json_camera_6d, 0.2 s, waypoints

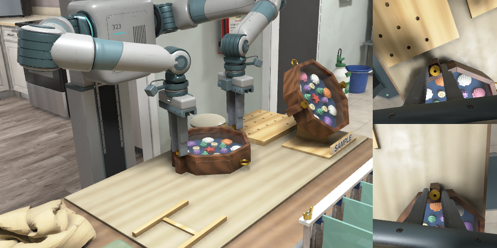R -20 73 1212, 5 94 34, -53 -27 80, 30. L 162 -1 1389, 5 94 35, 53 27 -81, 29. Base. Camera 566, -5 -94 -34
{"right": {"position": [-0.020, 0.073, 1.212], "rotation": [-0.844, 0.222, -0.488, -0.534, -0.267, 0.802], "gripper": 0.030}, "left": {"position": [0.162, -0.001, 1.389], "rotation": [0.849, -0.221, 0.479, 0.526, 0.271, -0.806], "gripper": 0.029}, "base": [0.000, 0.000, 0.000]}

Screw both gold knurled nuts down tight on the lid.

{"right": {"position": [-0.020, 0.073, 1.211], "rotation": [-0.409, 0.332, -0.850, -0.911, -0.101, 0.399], "gripper": 0.030}, "left": {"position": [0.163, -0.002, 1.389], "rotation": [0.503, -0.322, 0.802, 0.863, 0.130, -0.489], "gripper": 0.029}, "base": [0.000, 0.000, 0.000]}
